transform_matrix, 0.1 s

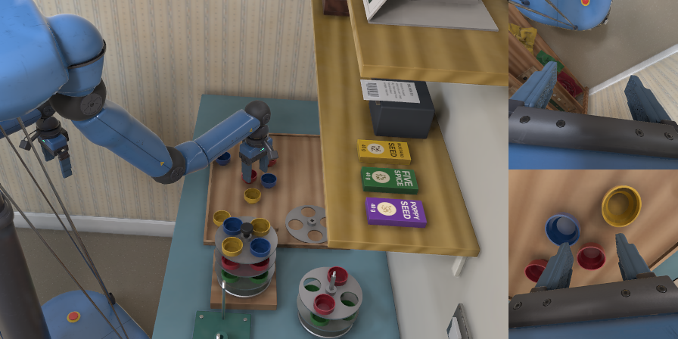R 605 -226 913, 2 -1 -100, -100 2 -2, 59. L 181 207 906, 1 0 -100, 0 100 0, 94. Base. Camera -373 -1149 2085, 55 52 -65, 71 -70 5
right matrix: -0.019 -1.000 0.019 0.605 -1.000 0.019 -0.005 -0.226 0.005 -0.019 -1.000 0.913; gripper: 0.059
left matrix: -1.000 0.001 0.007 0.181 0.001 1.000 -0.001 0.207 -0.007 -0.001 -1.000 0.906; gripper: 0.094
base: 0.000 0.000 0.000

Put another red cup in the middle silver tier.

right matrix: 0.077 -0.997 0.005 0.615 -0.997 -0.077 -0.002 -0.196 0.002 -0.005 -1.000 0.909
